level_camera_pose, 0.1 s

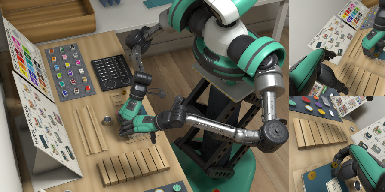R -37 1501 1337, 0 100 1, -49 1 -87, 14, tips 14 32 124, 24 62 125, 7 60 124, -10 41 57, -21 41 53. L -10 1347 1168, -21 98 8, 93 22 -29, 96, tips 15 12 123, 21 -106 124, 4 -106 125, -13 -107 122, -28 -104 102. Base. Camera 1553, 1 70 71, 100 -1 0
R491875584500600501451501413014t500500500i500500500m500500500r500500500l500500500 L498837542479598508593522471096t500500500i500500500m500500500r500500500l500500500 B500500500

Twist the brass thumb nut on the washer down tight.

R491875584499600501417500445000t503515496i499492498m500495498r499501499l500501498
